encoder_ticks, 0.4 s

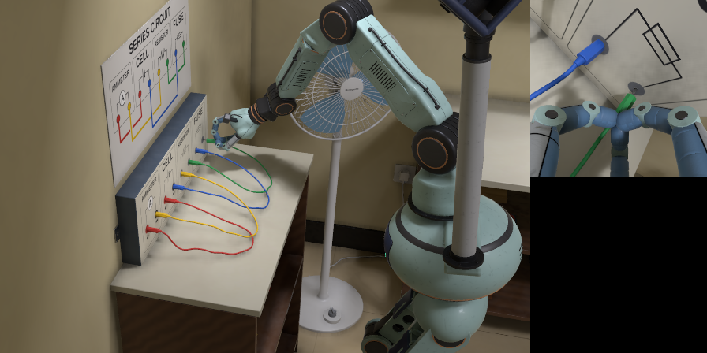R joints 28 41 105 -55 -29 104, 610 -231 76, 76 1 -65, 24 -93 26, 1, tips 0 -9 133, 5 3 130, -8 6 133. Torso joints 296. Base. Camera 86 1525 1122, 18 -82 -54, -97 -22 2
2365,2510,3240,1421,1719,3230,1,0,-9,133,5,3,130,-8,6,133,296,0,0,2048

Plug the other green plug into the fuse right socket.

2361,2513,3228,1412,1726,3244,0,0,-2,128,-3,-2,124,4,-2,123,296,0,0,2048
